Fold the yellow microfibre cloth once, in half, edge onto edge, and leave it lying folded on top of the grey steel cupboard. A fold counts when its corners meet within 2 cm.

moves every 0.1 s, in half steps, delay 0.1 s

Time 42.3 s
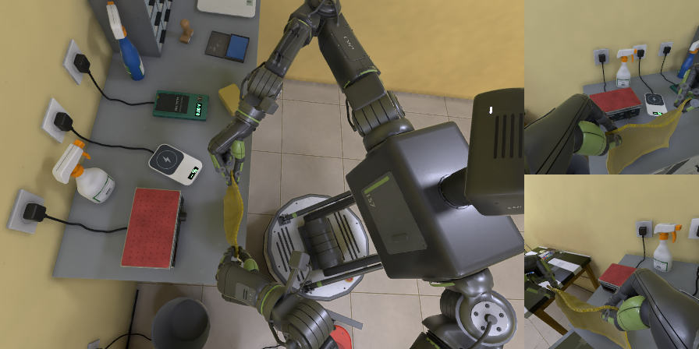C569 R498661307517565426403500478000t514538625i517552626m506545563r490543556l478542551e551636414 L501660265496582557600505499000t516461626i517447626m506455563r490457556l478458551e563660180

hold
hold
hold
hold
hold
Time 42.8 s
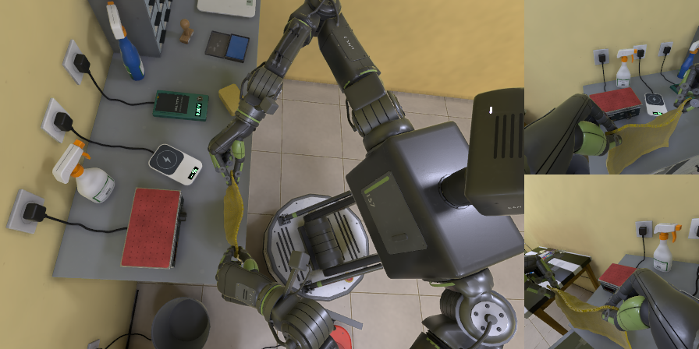C569 R498661307517565426403500478000t514538625i517552626m506545563r490543556l478542551e551636414 L501660265496582557600505499000t516461626i517447626m506455563r490457556l478458551e563660180

Re500490500 Le498500499
hold
Re503482499
Re503480499
Re504472500
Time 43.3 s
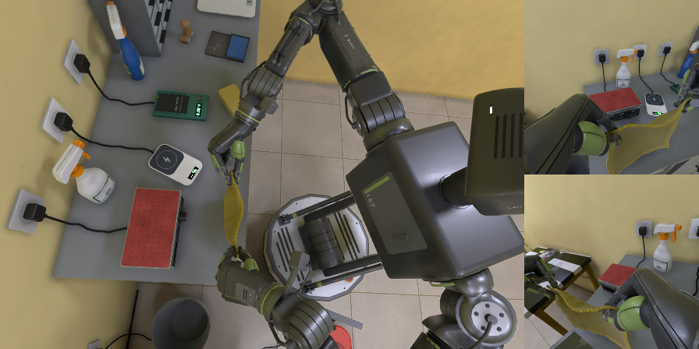C569 R498660307517565426403500478000t514538625i517552626m506545563r490543556l478542551e552632414 L501660265496582557600505499000t516461626i517447626m506455563r490457556l478458551e564659180

Re504468498
R504496498e505454496
Re503440488
Re505428484
R502498497e503422479
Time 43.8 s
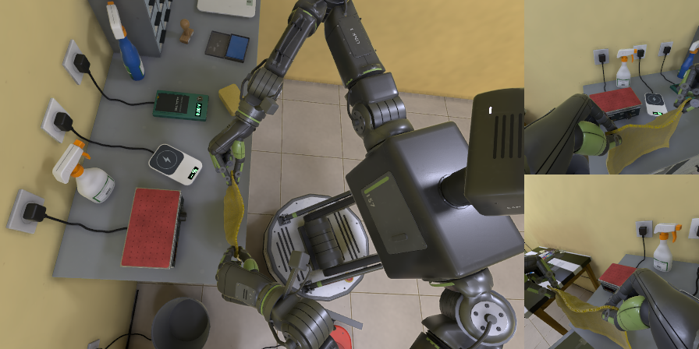C569 R498660307517565426402500478000t514538625i517552626m506545563r490543556l478542551e553619412 L501660265496582557600505499000t516461626i517447626m506455563r490457556l478458551e564659180

R503500495500498500500e503422474
Re503430471
Re502442473
Re501456478
Re501468482
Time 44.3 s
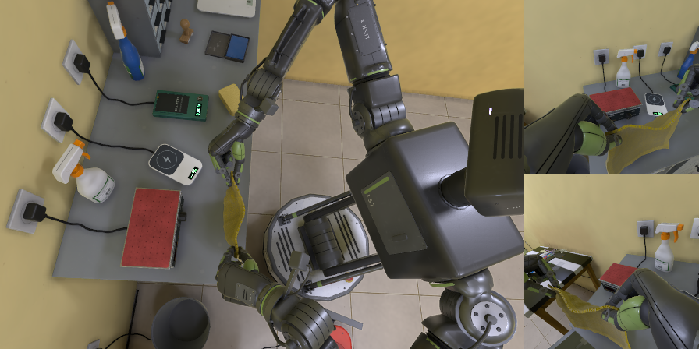C569 R498661307517565426403500478000t514538625i517552626m506545563r490543556l478542551e553602405 L501660265496582557600505499000t516461626i517447626m506455563r490457556l478458551e563659180

R501500498 L498500499
R496502495499500502500 L494502499501500503500
R487508495500500504500 L488510497500500504500
R479516497499498506500 L480518495500500504500
R471524497500498507500 L472524496499502506500
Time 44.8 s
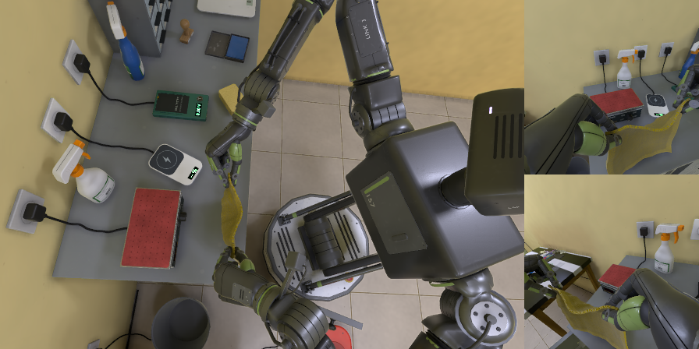C569 R495663306516565426403497477000t514538625i517552626m506545563r490543556l478542551e550600402 L498663265494582557600507499000t516461626i517447626m506455563r490457556l478458551e564661181

R466530499500498507500 L467530497496502507500
R465530496500498507500 L465530496496502507500
R465530496499498509500 L465532496499502506500
R467532497501498510500 L466532494498504508500
R467532497503496511500 L468534495497504510500
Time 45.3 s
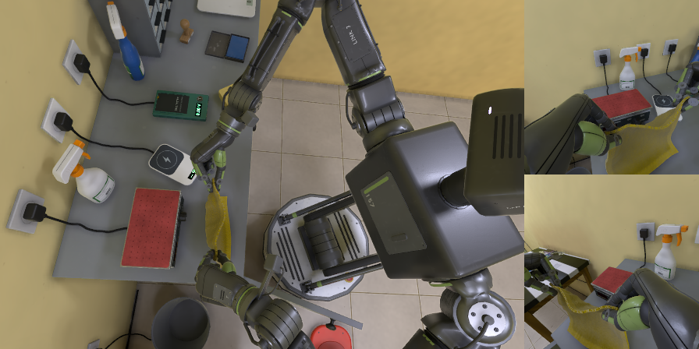C569 R485672306513566426404491475000t514538625i517552626m506545563r490543556l478542551e540603398 L488672264491583555599513496000t516461626i517447626m506455563r490457556l478458551e563666183

R466532494505494515500 L469534498494504510500
R466532494506492517500 L469534498493506512500
R468532495508492518500 L469532498492508514500
R470534496508494518500 L470536496492506514500
R471534495508494518500 L471536497492506514500
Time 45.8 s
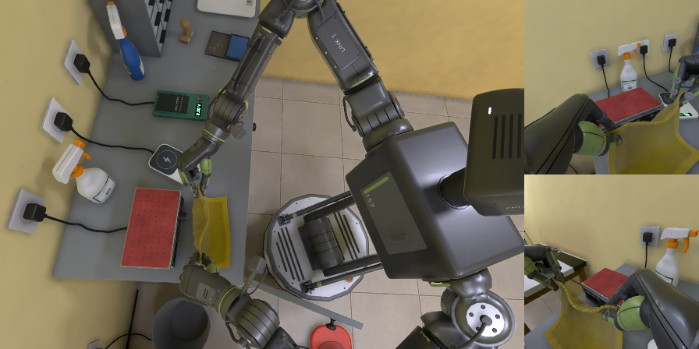C569 R475682305507572431408478467000t514538625i517552626m506545563r490543556l478542551e530607392 L479682263485585550597523489000t516461626i517447626m506455563r490457556l478458551e562670186

R471534495507494520500 L471536497494506515500
R484534495509490524500 L484534500492508518500
R505534496514486527500 L506534501488510521500
R528522500515486530500e495506497 L530524501486510524500
R548510500516486532500e507500508 L547514502485510526500
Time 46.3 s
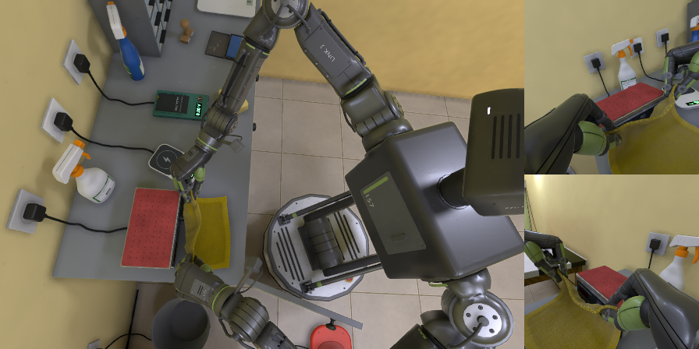C569 R473691305497580440419463455000t514538625i517552626m506545563r490543556l478542551e524609387 L476691263474586543590537479000t516461626i517447626m506455563r490457556l478458551e566675186

R557508501512486535500e505494503 L554510506487510527500
R556514500510486534500 L554514506489508526500
R550524501510486534500 L549524503490508524500
R546530501508488535500 L545528503492508525500
R538528502504490530500 L538528502493506524500
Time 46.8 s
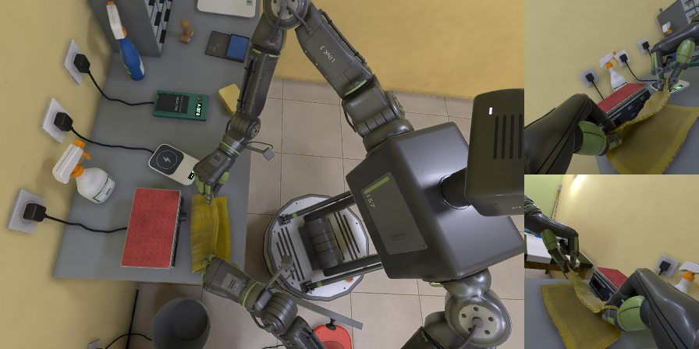C569 R485696305478581446439445442000t514538625i517552626m506545563r490543556l478542551e523610387 L489696264457583537577555467000t516461626i517446626m506455563r490457556l478458551e578684183

R531524502502492524500 L531526502495504520500
R522516501502496517500 L522518501496504514500
R514510499501498510500 L513510501498502508500
R508504498500498504500 L507504500
hold
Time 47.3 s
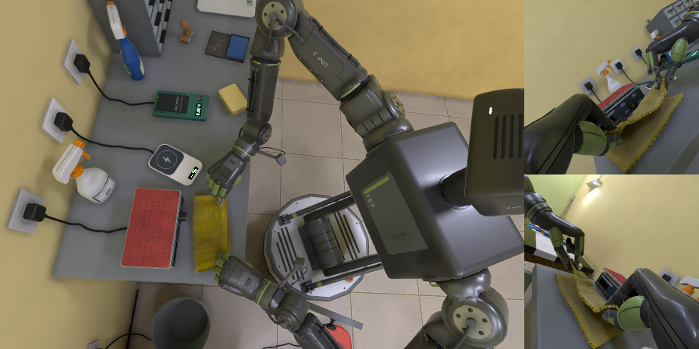C569 R490701306469578446450438439000t514538625i517552626m506545563r490543556l478542551e521616387 L494701264449578535569562463000t516461625i517446626m506455563r490457556l478458551e586690183

hold
R503506502499498502500 L504502498500502504500
R503512502497498505500 L505510496500504507500
R503516502498498508500 L506516494502504508500
R502518501497498510500 L506518494501502510500
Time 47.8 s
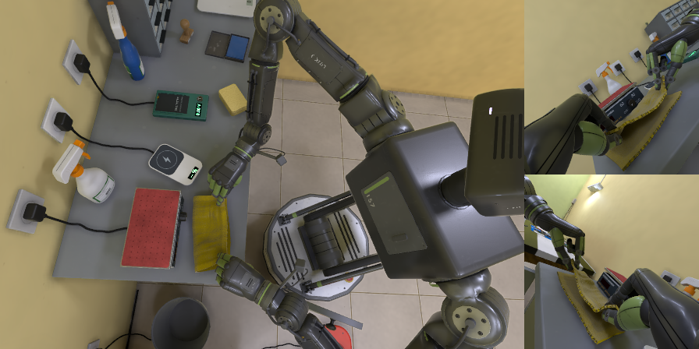C569 R490703306467577445453436439000t514538625i517552626m506545563r490543556l478542551e520619387 L494703264447576537566565462000t516461625i517446626m506455563r490457556l478458551e588691183

R504518500498498508500 L506516494501502510500
R504516500498498508500e487518490 L505514496501504510500
R503512499e476502465 L505510496500504507500
R503508499498500503500e468490447 L505506496500502504500
R503502499499500502500e477488459 L504502498501500503500
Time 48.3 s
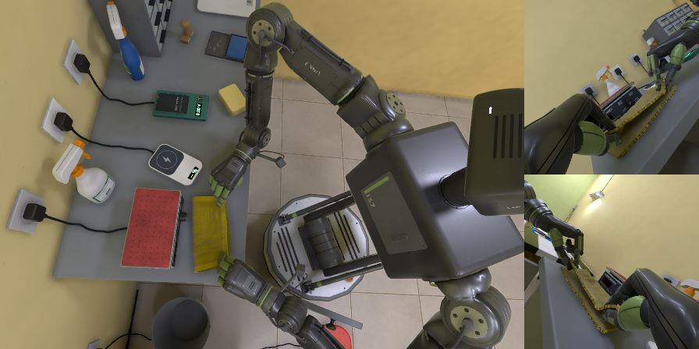C569 R491707306464573443457432440000t514538625i517552626m506545563r490543556l478542551e515622381 L495707263442572538560569460000t516461625i517446626m506455563r490457556l478458551e592693184

Re491494483
hold
hold
hold
hold
Ri502486495 Li502516494
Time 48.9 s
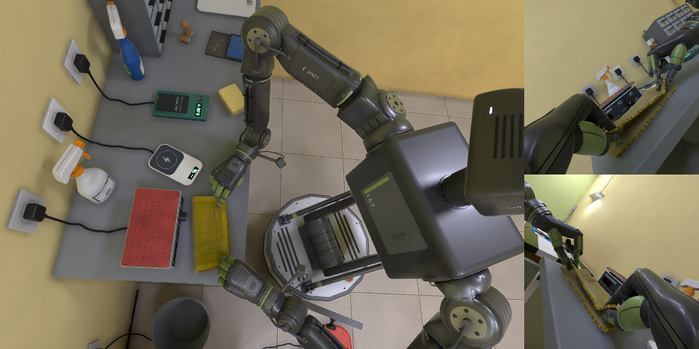C569 R491707307464573442458432440000t514538625i517552626m506545563r490543556l478542551e514621379 L495707263442572538560570461000t516461625i517446626m506455563r490457556l478458551e593694184

R503496499t501510496i501492497m500499503r500499502l500499501e506502513 L504496498t500491496i501510496m500501503r500501502l500501501
R503494499t501499498i500504499m500499506r500499504l500499503e512506523 L504494498t499502498i499498499m500501506r500502506l500501503
R503494502t501492499i499513500m500498508r501497507l501497506e511506520 L505494499t499510499i498490499m500501510r500503506l501503506
R503494502t501491499i498515499m500499508r500498507l501498507e508500514 L505494499t499511499i498488499r500501507l501502507
R504494500m500500505r500499505 L504494498i499490500m500500505
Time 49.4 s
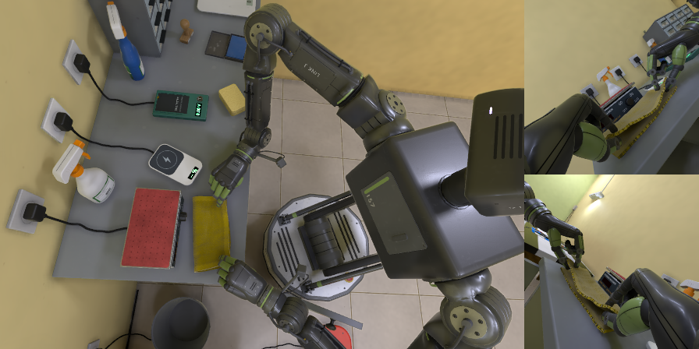C569 R491707307464573442458432440006t515532624i516562625m506543571r490540563l479539557e516622383 L495706263442572538560570461006t515469624i515439625m506457572r490460563l479461557e593693184

R504494500i499504500 L504494498t500503500i500496500r500499503
R504494500t500499500m500501501r500500502
Rr500500501 Lr500500501
Ri500499500
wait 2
R506496506 L509496496498500499500
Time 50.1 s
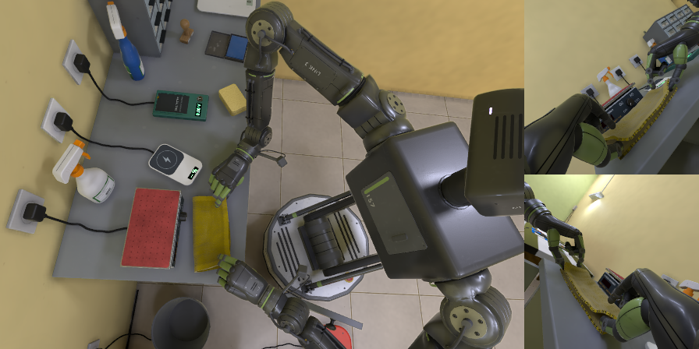C569 R491706307464573442458432440012t515528624i515566625m506544574r490540566l479539559e517622383 L496705263442572538560570461011t515472624i516435625m506456574r490460566l479461559e593693183

R513496514 L517494491
R522496526 L531494483
R528494539 L541494473
R533482547e530478529 L548484465
R533470551e537462528 L546470460
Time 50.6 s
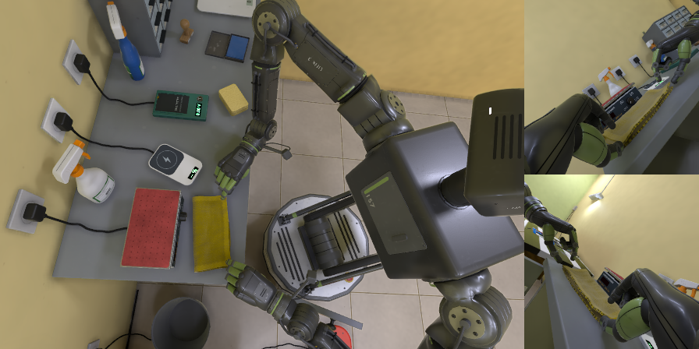C569 R497704315464573442457432440012t515528624i515565625m506544574r490540566l479539559e522619390 L504704257442572538560569460011t515472624i516435625m506456574r490460566l479461559e601690178

R526458550501500503500e537450519 L542458460
R521452547e536438509 L535452460
R518452541e530438496 L527452465
R515460534e525446493 L524458470
R511472525e515462490 L517470480
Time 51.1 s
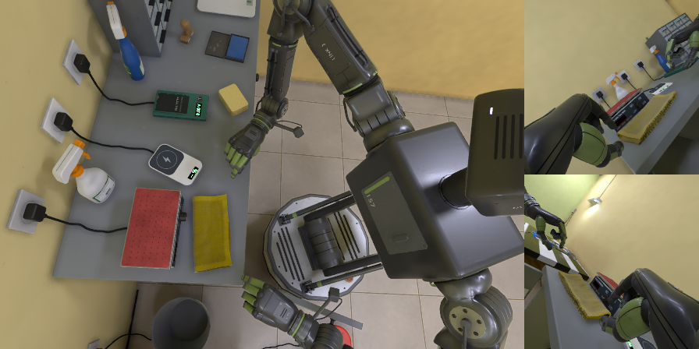C569 R502693327463573442458431441012t515528624i515565625m506544574r490540566l479539559e531605392 L513692248442572538560569460011t515472624i516435625m506456574r490460566l479461559e609678168

R507482516 L510482487
L506492494
R500496500
hold
hold
hold
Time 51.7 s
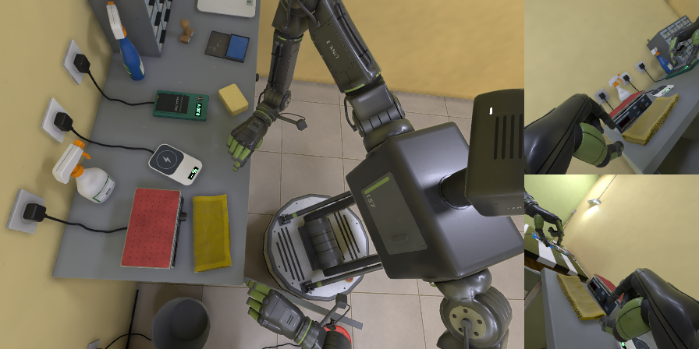C569 R503691329463573442458431441012t515528624i515565625m506544574r490540566l479539559e532602391 L514690246442572538560569460011t515472624i516435625m506456574r490460566l479461559e611676166

hold
R500500500 L498500499
hold
hold
hold
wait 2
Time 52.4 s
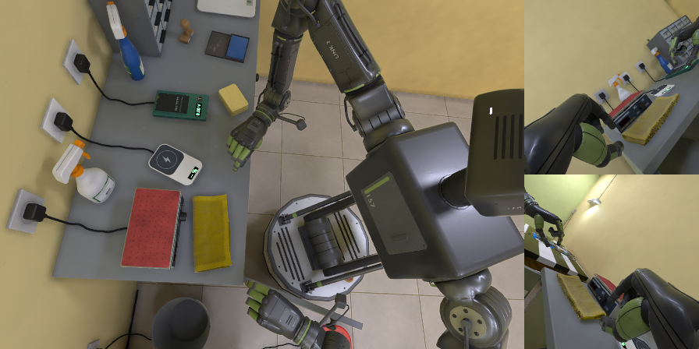C569 R503691329463573442458431440012t515528624i515565625m506544574r490540566l479539559e532602391 L514690246442572538560569460011t515472624i516435625m506456574r490460566l479461559e611676166

hold
hold
hold
hold
hold
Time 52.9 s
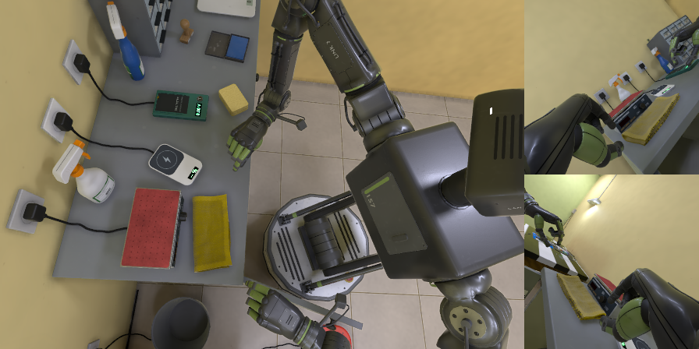C569 R503691329463573442458431441012t515528624i515565625m506544574r490540566l479539559e532602391 L514690246442572538560569460011t515472624i516435625m506456574r490460566l479461559e611676166

done
